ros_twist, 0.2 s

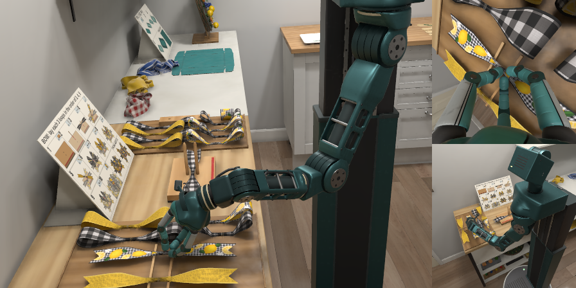R 309 -537 898, -1 -52 -86, 1 86 -52, 9, tips 0 -11 153, 12 7 153, -12 7 153. Base. Camera 1305 -369 1633, -90 -4 -42, -1 100 -7

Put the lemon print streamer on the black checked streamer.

twist: {linear: {x: 0.000, y: 0.000, z: 0.000}, angular: {x: 0.00, y: 0.00, z: 0.00}}
gripper: {position: 0.000}
thumb: {thumb_x: 0.000, thumb_y: 0.018, thumb_z: -0.002}
index: {index_x: -0.015, index_y: -0.007, index_z: -0.002}
middle: {middle_x: 0.016, middle_y: -0.007, middle_z: -0.002}
cmd_vel: {linear: {x: 0.000, y: 0.000}, angular: {z: 0.00}}
